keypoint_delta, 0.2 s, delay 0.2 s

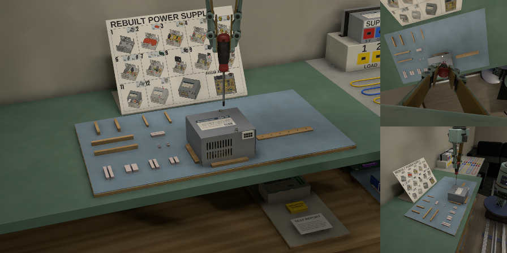R 69 510 1450, -1 100 1, 100 1 -8, 30. Base. Camera 816, -2 46 89, 100 3 0

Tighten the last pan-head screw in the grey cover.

R503500490513501478488500519
